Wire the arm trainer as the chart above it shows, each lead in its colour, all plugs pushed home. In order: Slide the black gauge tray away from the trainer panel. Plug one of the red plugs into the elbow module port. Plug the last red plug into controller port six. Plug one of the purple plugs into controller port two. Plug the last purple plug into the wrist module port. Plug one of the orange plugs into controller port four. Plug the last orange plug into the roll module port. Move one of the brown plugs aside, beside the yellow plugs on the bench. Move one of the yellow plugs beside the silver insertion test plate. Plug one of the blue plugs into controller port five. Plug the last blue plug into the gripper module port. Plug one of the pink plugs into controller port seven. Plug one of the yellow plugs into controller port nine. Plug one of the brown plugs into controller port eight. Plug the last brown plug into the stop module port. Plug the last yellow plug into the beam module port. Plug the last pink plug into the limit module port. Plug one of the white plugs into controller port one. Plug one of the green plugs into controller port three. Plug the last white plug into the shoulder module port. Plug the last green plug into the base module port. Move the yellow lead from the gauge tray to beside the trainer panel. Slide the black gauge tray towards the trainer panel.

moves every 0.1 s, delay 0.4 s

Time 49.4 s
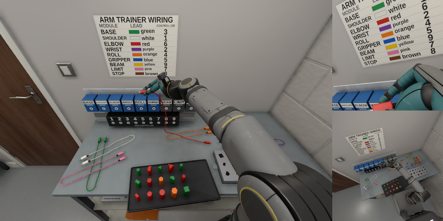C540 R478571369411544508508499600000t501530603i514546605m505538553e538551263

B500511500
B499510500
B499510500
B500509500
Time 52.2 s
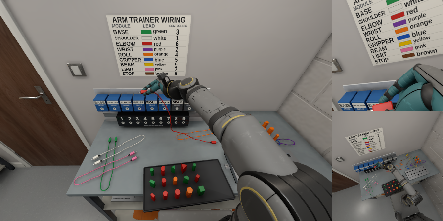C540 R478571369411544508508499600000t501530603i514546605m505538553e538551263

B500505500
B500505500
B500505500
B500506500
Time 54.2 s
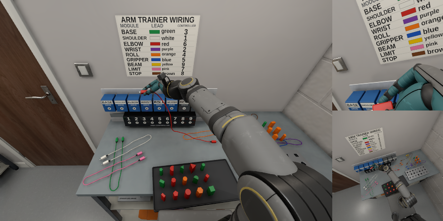C540 R478571369411544508508499600000t501530603i514546605m505538553e538551263

B500504500
B500503500
B500503500
B500503500
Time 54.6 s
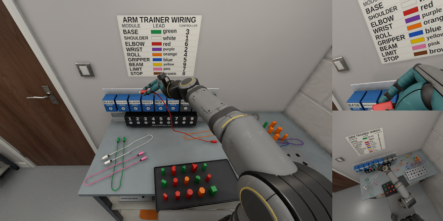C540 R478571369411544508508499600000t501530603i514546605m505538553e538551263

hold
B500502500
B500502500
hold
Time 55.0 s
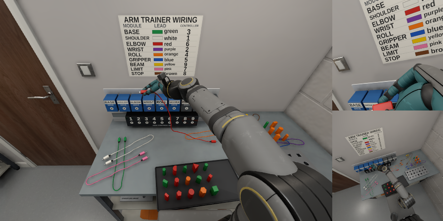C540 R478571369411544508508499600000t501530603i514546605m505538553e538551263

hold
hold
B500504500
B500515500
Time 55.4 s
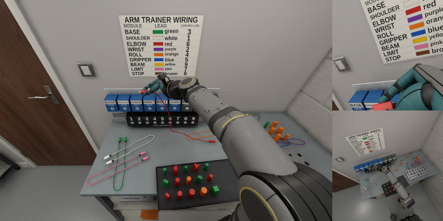C540 R478571369411544508508499600000t501530603i514546605m505538553e538551263

B500530499
B499542499
B499545500
B500538500
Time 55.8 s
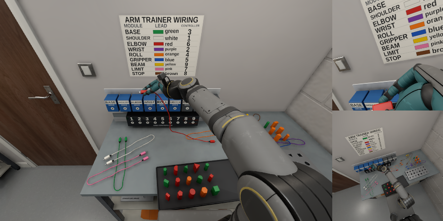C540 R478571369410544508508499600000t501530603i514546605m505538553e536551263

B500522500
hold
hold
hold
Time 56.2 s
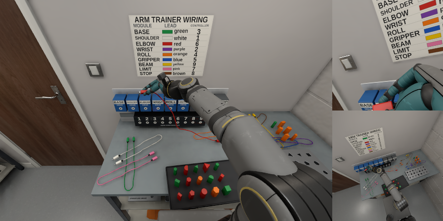C540 R478572368411544508508499600000t501530603i514546605m505538553e539551263

hold
hold
hold
hold
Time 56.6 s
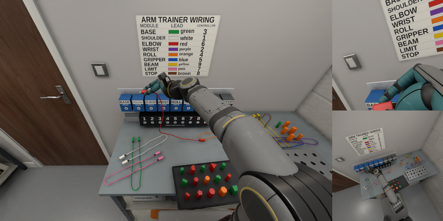C540 R479571369410544508508499600000t501530603i514546605m505538553e538551263

hold
hold
hold
hold
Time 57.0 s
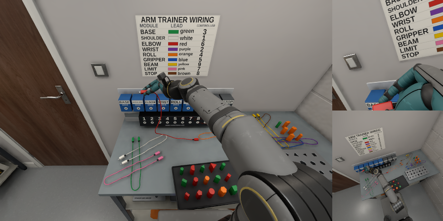C540 R478571369411544508508499600000t501530603i514546605m505538553e538551263

hold
hold
hold
hold
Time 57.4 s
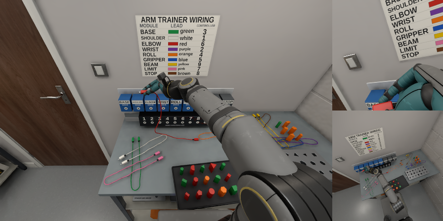C540 R478571369411544508508499600000t501530603i514546605m505538553e538551263

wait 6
Re496500499
R501504501500502499500
R501513502500506498500
R500524503499511496500
R500533504498515494500
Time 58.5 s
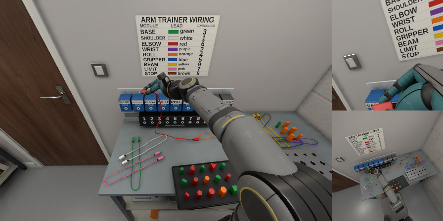C540 R478571368411544508508499600000t501530603i514546605m505538553e538551263

R501537505498518493500
R501537506498520493500t507515495i503485493
R501533506498520494500t508519493i504482491
R500527506499517495500t508522492i503480490e487501499
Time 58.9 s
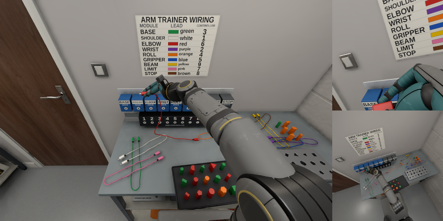C540 R478575369412546512514500599000t501530603i514546605m505538553e537551262

R500520506500515497500t510523491i503480489e482501498
R501518506500514498500t517521493i503483491e476502496
R500521506499516498500t517511498i500493496e462505494
R499526508498519497500t518507500i500497499e447511491
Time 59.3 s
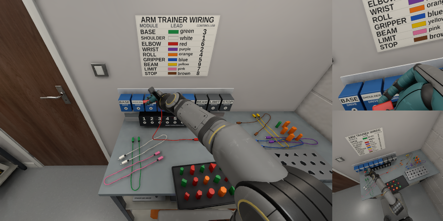C540 R479587371420553529534501594000t499532602i515544604m505538553e536551261

R498530509497521497500
R499532510497523497500t517511499i501494498
R499530511498523498500t516515497i501490495
R500527511499523499500t516518495i502486493
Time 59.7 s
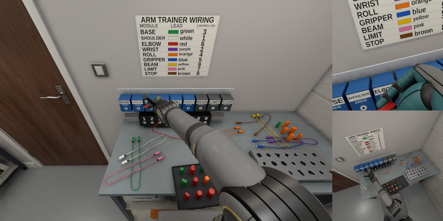C540 R479594374428555543551499586000t495535600i515539602m505538553e525552259

R499525510499523500500t515512498i501492497
R499523509499523500500
R499521509500523500500
R498519508500522499500
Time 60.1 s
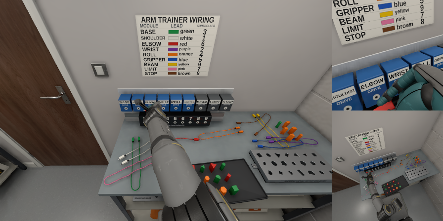C540 R479603377441558556568500573000t498532602i515542604m505538553e509558257

R498518508500522500500
R498517508500522500500
R498516509500523500500
R497516510500523500500
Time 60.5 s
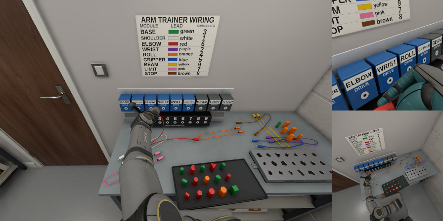C540 R479612381459559570587500550000t498532602i514542604m505538553e490573258

R496516513500522500500
R497515516500521500500t516515497i502489495
R498512521500517500500i502490495
R499508524500512500500t516514497
